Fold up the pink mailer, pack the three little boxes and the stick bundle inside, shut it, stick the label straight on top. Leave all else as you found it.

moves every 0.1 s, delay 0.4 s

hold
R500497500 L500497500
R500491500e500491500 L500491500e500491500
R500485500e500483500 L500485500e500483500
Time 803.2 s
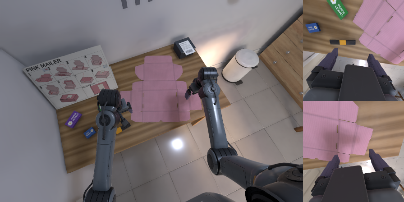C568 R561696336500600500593500538094e566649246 L458680301500600500593500538094e453646213

R500484501e500482500 L500484501e500482500
R500490500e500489500 L500491500e500489500
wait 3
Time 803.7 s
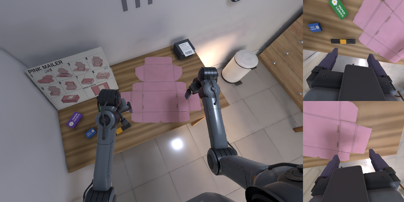C568 R561696337500600500593500538094e566650246 L458680301500600500593500538094e453647213

hold
R500500500 B501500499
B507497492
B518492480
B531486466
B542480454
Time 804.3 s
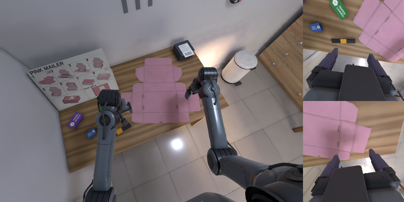C568 R561696336500600500593500538094e566649246 L458680301500600500593500538094e453646213

B549476446
B552474441
B553474440
B551476443
B545479450
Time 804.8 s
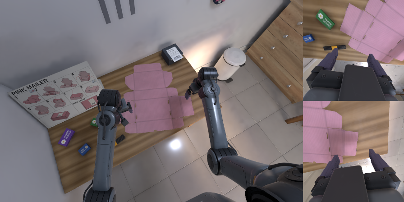C569 R561696336500600500593500538094e565649244 L458680301500600500593500538094e453646209

B535483460
B524488473
B511494487
hold
hold
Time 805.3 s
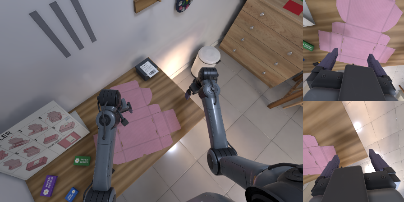C568 R561696337500600500593500538094e565650245 L458680302500600500593500538094e453646210

hold
hold
L500499501
hold
hold
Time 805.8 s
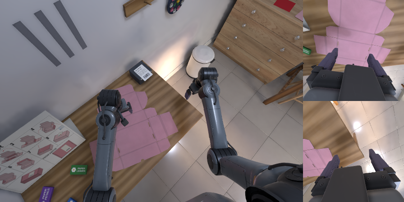C569 R561696336500600500593500538094e566649246 L458680301500600500593500538094e453646213

hold
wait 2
Re493500500
hold
Re491499502
hold
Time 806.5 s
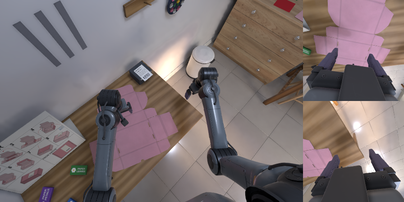C568 R561696336500600500593500538094e566649246 L458680301500600500593500538094e453646213

Re491499504
R499501499501500500460 L500502499501500501460
R496503494509499500460e501503481 L497508495505500503460
R493506487518498500460e516506459 L495516489510501506460
R491507481521498500500 L495520484512501507500
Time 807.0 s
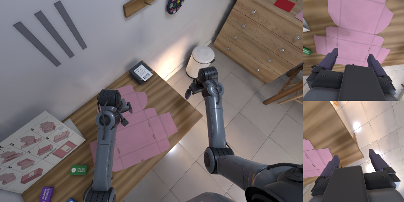C568 R561696336500600500593500538094e561649247 L458680301500600500593500538094e453646213

R491505483522498501460 L496520485512501507460
R489504486522498501463 L496518488512500507500
R485505481520497502500 L494519485512500506500
R482507475518497503500 L492521480512501505500
R482508472516497504500 L491521478511501505500
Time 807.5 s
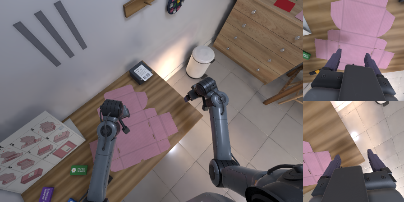C569 R558698332501598521592491539077e569651233 L456686297492599512593503537066e446649203

R480510463510498504500 L489521472509501504500
R475511452501498505500 L485522463507501502500
R472511450492498507500 L483519460504500498500e466481469
R475509459486498509500 L486512467501500494500e485488463
R479506468483498510500 L488506475500501492500e498493460
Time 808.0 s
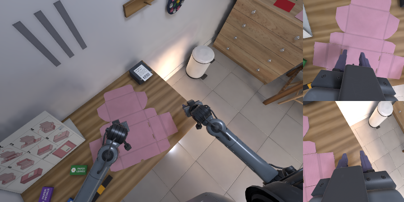C568 R550701320496584554591481537040e611637224 L453697288481592534593505537040e422645188

R482505468482497511500 L489506475499501492500e498492463
R482505466481497511500e463513477 L487506473499501492500e495489469
R482505470482497510500e468514495 L487504475499501491500e497489472
R485505475482497510500e478513512 L489504478498501490500
R487504475482497510500e490511524 L491504478498501490500
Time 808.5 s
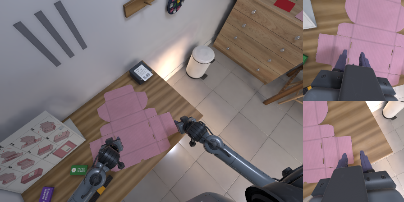C568 R537706298482589541591500541040e609636212 L445705270486590540593498537040e408637171

R487503475482497510500e501507530 L491504478498501490500
R486504475481497510500e507504533 L490505476497502490500
R486508474480497510500e510501534 L492509471494502488500
R487514476482497508500e511500534 L496516465490502486500
R496528488493498492500e505501526 L504529468485504487500
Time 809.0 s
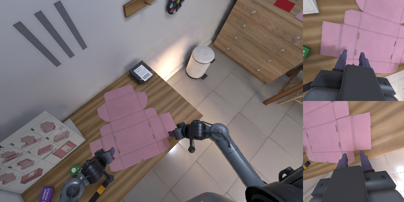C568 R527708281462592509586532541040e596642211 L439708256503592538592483535040e406631156

R505538501505500477500e495503514 L510537477483506491500
R506526504507500481500 L509525490489505495500
L504509497
hold
L500500500499500500500
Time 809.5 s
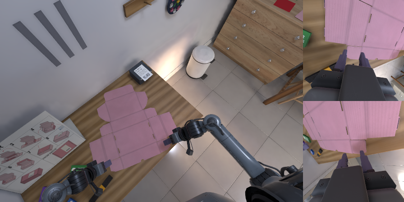C569 R521716269455587482581549533040e600643227 L437716239525594523588468535040e401627154

R500500501
hold
R500503500501500498500 L500503500499500503500
R498514500505500488500 L501515500495500513500
R497523500509500478500 L502525501492500522500
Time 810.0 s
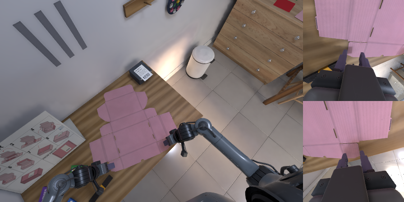C568 R522723270470595488588532535040e598644228 L439722237531594512588467535040e403631159

R498519499507500483500 L502520502494500516500
R500511499 L501511501497500506500
R498505498 L503505500
R494502497 L506503501
R492502496 L509502502
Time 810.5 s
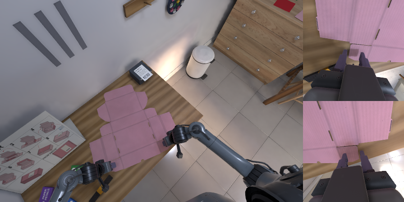C568 R521728270486599495592515537040e596645230 L439728237513599506592485537040e407635164

R490502495 L510502503
R493501497499500502500 L509501502
R495499497499500503500 L506499501502500497500
R496496498498500505500 L505496501502500495500
R496492498497500507500 L505492501503500493500
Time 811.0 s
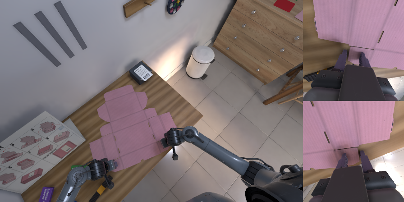C568 R520731270493600497593507537040e595646232 L440731238506600502593493537042e410637166

R495489498496500509500 L505489502504500491500
R494487497496500512500 L505487502505501488500
R492483496495500514500 L507483503506501486500
R490480496494499516500e501500494 L510480503506500484500
R487478494493499517500 L514477505506500483500
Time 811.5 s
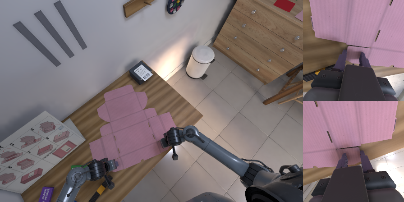C568 R519729269489599496592512537042e594646230 L441729238511599504592488537041e409637165

R483477492493500516500 L518477507507500484500
R476479489494500513500 L525479509506500487500
R470483487496500510500 L531483511504500490500
R465492485 L537492514
R463502484 L539502514
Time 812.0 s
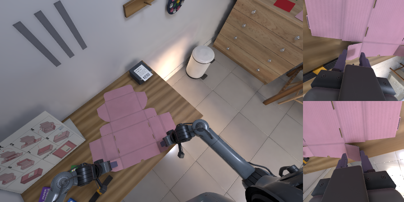C568 R516718268464592486586539535042e595645225 L444718239536592514586462535042e404631159

R466516485499500502500 L536516513501500498500
R473526488 L529527511
R479524490 L523525509
R486523494 L514522506
R492519496 L508518503
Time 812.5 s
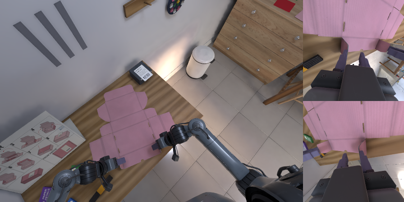C568 R502711262455587482581549533038e588647224 L459711245545587518581451533038e408635162

R496513498 L504513501
R498507499 L502507500
R500501500 L500501500
R505489502501500498500 L495489498500500501500
R512477505502500496500 L488477495499500504500
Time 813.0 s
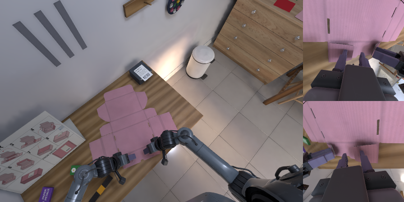C568 R492723258454587481581550532040e583649223 L469723249546587518581450533040e417641167

R518466507502500493500 L481466492497500508500
R521462511503500490500 L476462494495500510500
R516473525505500488500e486504522 L470473507495500511500
R509488540505499488500e491503557 L466488521495500512500e480496539
R506497551504499489500e502494587 L462497533495500511500e471489553
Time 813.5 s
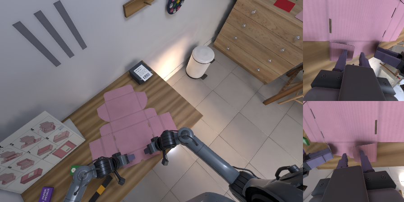C568 R494720259456588483582547533040e584648222 L467720248543588518582453533040e415640165

R507501560504500489500e503484591 L457501540496501510500e467481558
R507507560503500491500e500478579 L455506539496500508500e474479552
R506513557502500493500e499474567 L455512536497500506500e488486541
R505517555501500495500e494475554 L460516536498500505500
R502518554502500496500e484482537 L465519538498500505500
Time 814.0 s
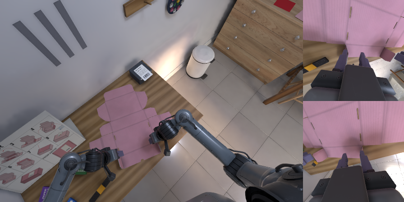C568 R501708275475596490589527536040e582648244 L450709254524596510589473536040e404636179

R497522551502500496500e475488526 L468523539499500504500
R492526548501500497500 L470526539499500503500
R493520533 L480519527
R498508514501500500500 L493507513500500502500
R501502500
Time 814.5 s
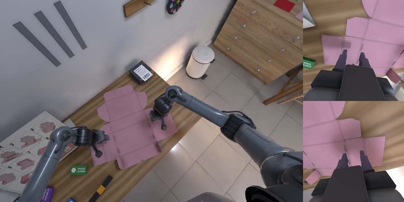C568 R504716306487599495592514537040e578636277 L427716275513599505592486537040e398630203

hold
hold
hold
hold
R499500499
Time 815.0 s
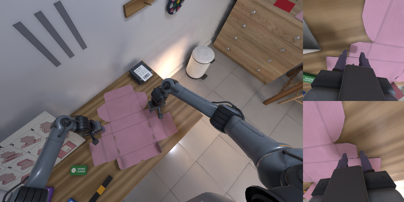C568 R502724320490599496592511537040e568633283 L419723287509600503592490537040e403628216

hold
R499500500
hold
hold
R499511500501500499500 L501512500
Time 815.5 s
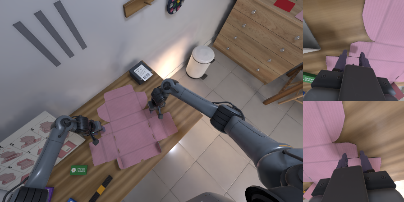C568 R502723320490599496592511537040e569633283 L419723287509600504592490537040e403628215

R499521499501500498500 L502522500500500501500
R500519498 L502519499
R499511500 L501510500
R496505500 L502504503
R493502498 L506502504
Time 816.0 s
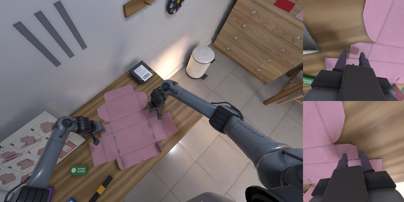C568 R501728320492600497592509537040e566634283 L419728287509600503592491537040e405629216

R491502497 L508502504
R489502496 L509502504
R492501497 L506501502
R494499498499499503500 L505499502501500497500
R496496498498499505500 L505496502502500495500
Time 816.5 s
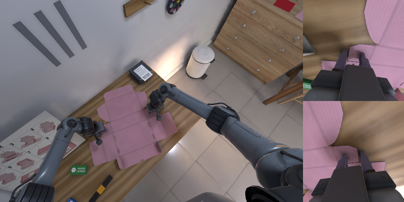C568 R500731320493600497593507537042e564634282 L421731288507600503592492537041e407630218

R496492498497500507500 L505492502503501494500
R495488498497500509500 L505488502504501491500
R494486498496500512500 L506486503505500488500
R492483497494500514500 L508483503506500486500
R490480496493500516500 L510481504506500485500
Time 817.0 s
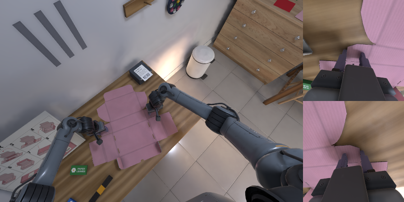C568 R499730319490599496592510537042e564634282 L421730288510599504592489537042e407630217

R486478494493499517500 L514478506507500484500
R482477492494499516500 L519476508507501484500
R476479489495500513500 L525479510506501486500
R470484487496500510500 L530484512504500490500
R465492484 L536492514502500494500
